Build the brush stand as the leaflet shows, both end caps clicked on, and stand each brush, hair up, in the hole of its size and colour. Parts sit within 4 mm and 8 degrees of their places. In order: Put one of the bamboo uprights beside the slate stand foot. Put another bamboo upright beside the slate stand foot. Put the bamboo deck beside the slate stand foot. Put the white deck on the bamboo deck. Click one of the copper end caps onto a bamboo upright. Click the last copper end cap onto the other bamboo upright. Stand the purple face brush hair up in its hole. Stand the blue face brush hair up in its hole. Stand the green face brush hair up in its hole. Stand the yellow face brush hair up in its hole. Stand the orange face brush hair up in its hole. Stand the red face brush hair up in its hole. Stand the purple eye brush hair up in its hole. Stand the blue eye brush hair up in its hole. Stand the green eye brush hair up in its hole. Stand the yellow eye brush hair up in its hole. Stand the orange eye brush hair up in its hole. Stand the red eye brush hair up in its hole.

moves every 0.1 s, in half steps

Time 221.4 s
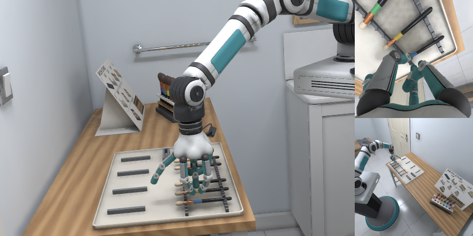C515 R499628547500600501502501400020t500484647i480507593m511515646r488516648l391465631e572516600

hold
R501502503
hold
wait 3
R501496503
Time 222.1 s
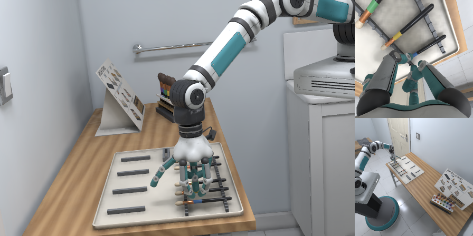C515 R499629547500600501502501400020t500484647i480507593m511515646r488516648l391465631e571517600

hold
R501498503
hold
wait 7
R502512501
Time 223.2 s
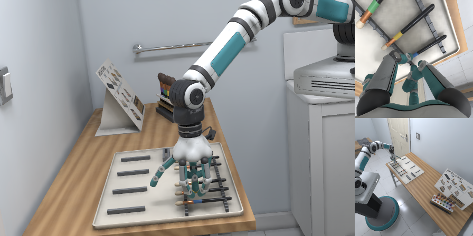C515 R499629547500600501502501400020t500484647i480507593m511515646r488516648l391465631e571517600

R502526501
R502534501
R502530501
R502518501
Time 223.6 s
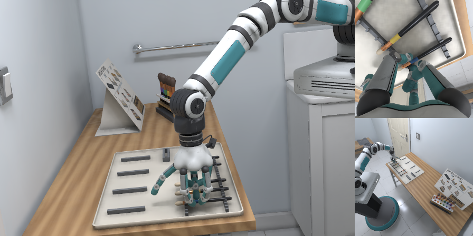C515 R499636547500600501502501400020t500484647i480507593m511515646r488516648l391465631e570521599

hold
hold
hold
Rt500503500m499499500r501499500
hold
